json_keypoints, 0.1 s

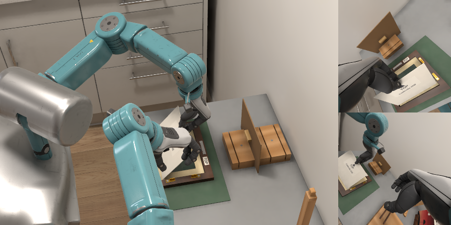R 446 -85 267, 0 0 -100, 98 19 0, 41, tips 15 19 124, 21 75 125, 4 75 125. L 523 135 113, -54 4 -84, -84 -7 54, 0, tips 15 -39 124, 20 -50 126, 4 -53 125. Base. Camera 306 -767 1176, 13 67 -73, 97 -24 -4
{"right": {"points": [446.0, -85.3, 386.6, 415.8, -91.3, 266.7, 475.8, -79.6, 266.6], "thumb": [15.3, 18.5, 124.4], "index": [21.4, 74.8, 125.2], "middle": [3.8, 74.6, 124.7]}, "left": {"points": [588.5, 129.9, 213.5, 514.9, 134.0, 118.3, 531.7, 135.5, 107.5], "thumb": [14.8, -39.3, 124.2], "index": [20.2, -50.5, 125.6], "middle": [3.8, -53.3, 125.0]}, "base": [0.0, 0.0, 0.000]}

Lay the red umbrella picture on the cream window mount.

{"right": {"points": [445.7, -85.5, 386.8, 415.4, -91.4, 266.8, 475.7, -79.7, 266.7], "thumb": [15.5, 18.3, 124.4], "index": [21.3, 74.8, 125.2], "middle": [3.8, 74.5, 124.7]}, "left": {"points": [588.5, 127.7, 212.6, 514.9, 130.9, 117.3, 531.7, 132.3, 106.5], "thumb": [16.3, -50.9, 120.2], "index": [19.8, -42.4, 122.7], "middle": [4.0, -51.6, 123.9]}, "base": [-0.1, -0.2, 0.000]}
